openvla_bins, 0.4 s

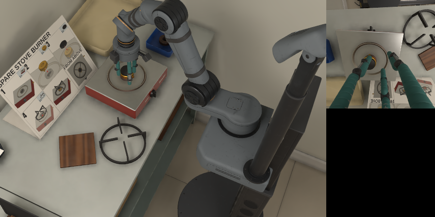R -144 -137 1819, -5 55 83, 26 81 -52, 58. Base. Camera 1608, 4 -55 -83

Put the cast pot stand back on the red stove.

136 188 88 127 129 128 88 128 128 128
